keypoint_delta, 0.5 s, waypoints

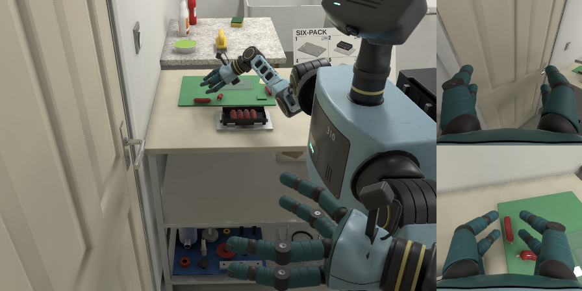R -51 728 1478, -80 57 16, 20 0 98, 32, tips 19 -24 131, 19 24 131, -19 24 131, -19 -24 131. L 52 344 340, -85 7 52, 52 5 85, 112, tips 19 66 131, 19 -66 131, -19 -66 131, -19 66 131. Base. Camera 817, -1 57 82, 100 1 0

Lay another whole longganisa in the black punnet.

R487553504501502500497501492i500500500m500501500r500500500 L500500500 B500500500
